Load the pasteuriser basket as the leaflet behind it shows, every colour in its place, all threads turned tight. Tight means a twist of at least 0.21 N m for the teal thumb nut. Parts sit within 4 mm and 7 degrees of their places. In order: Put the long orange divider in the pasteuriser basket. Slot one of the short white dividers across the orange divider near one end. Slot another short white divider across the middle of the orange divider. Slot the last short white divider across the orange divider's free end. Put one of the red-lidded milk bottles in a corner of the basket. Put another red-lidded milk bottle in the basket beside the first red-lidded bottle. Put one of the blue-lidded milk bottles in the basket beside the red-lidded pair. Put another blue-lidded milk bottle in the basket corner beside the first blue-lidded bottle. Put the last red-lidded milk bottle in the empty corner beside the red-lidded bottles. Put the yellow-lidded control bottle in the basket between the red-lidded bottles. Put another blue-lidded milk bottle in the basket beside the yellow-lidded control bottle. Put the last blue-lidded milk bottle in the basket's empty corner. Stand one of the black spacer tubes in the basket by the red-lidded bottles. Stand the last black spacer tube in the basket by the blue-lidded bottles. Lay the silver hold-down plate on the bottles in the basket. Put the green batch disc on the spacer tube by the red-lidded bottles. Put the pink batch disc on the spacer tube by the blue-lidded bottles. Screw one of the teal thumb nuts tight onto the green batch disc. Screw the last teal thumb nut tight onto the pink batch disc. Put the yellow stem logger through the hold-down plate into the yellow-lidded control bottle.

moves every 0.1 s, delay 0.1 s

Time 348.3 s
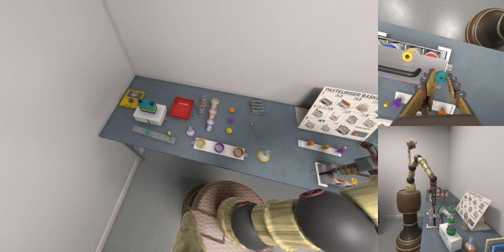C562 R701690290500600500400500498026e620559261

R498498499500526500500
R498498499500523500500
R498498499500519500500
R498498499500516500500
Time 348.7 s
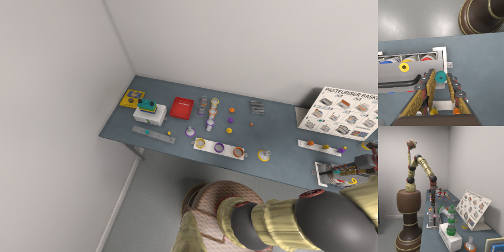C562 R701690290500600501405500531026e619559261

R498498499500510500500
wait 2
R498498499500501500510
R498498499500500500508
hold
